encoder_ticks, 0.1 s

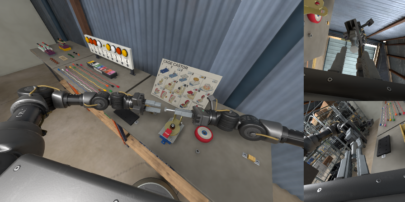R joints 76 47 -104 120 10 18 -81, 440 -28 225, 0 100 -1, 87 0 -50, 11. L joints 71 53 -97 120 4 23 -23, 442 62 226, 0 -100 0, 0 0 100, 34. Torso joints 739. Base. Camera 129 19 596, 68 16 -72, 23 -97 0
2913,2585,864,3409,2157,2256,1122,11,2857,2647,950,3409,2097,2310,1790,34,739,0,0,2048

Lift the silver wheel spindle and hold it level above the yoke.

2912,2585,864,3410,2158,2255,1122,8,2856,2642,950,3410,2097,2305,1790,34,739,0,0,2048
